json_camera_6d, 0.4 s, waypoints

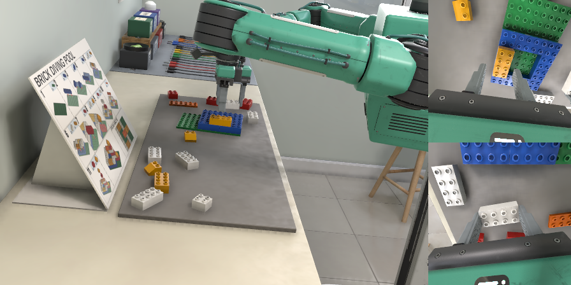R 50 -134 1646, -11 93 36, -99 -7 -12, 62. L 23 -110 1447, -11 92 37, 4 -37 93, 46. Base. Camera 523, 10 -93 -37
{"right": {"position": [0.050, -0.134, 1.646], "rotation": [0.087, 0.370, -0.925, -0.990, -0.068, -0.121], "gripper": 0.062}, "left": {"position": [0.023, -0.110, 1.447], "rotation": [-0.993, -0.115, 0.000, 0.042, -0.367, 0.929], "gripper": 0.046}, "base": [0.000, 0.000, 0.000]}

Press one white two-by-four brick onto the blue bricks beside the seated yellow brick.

{"right": {"position": [0.061, -0.142, 1.584], "rotation": [-0.431, 0.289, -0.855, -0.897, -0.245, 0.369], "gripper": 0.053}, "left": {"position": [0.000, -0.121, 1.355], "rotation": [-0.914, 0.052, -0.402, -0.391, -0.378, 0.839], "gripper": 0.046}, "base": [0.000, 0.000, 0.000]}
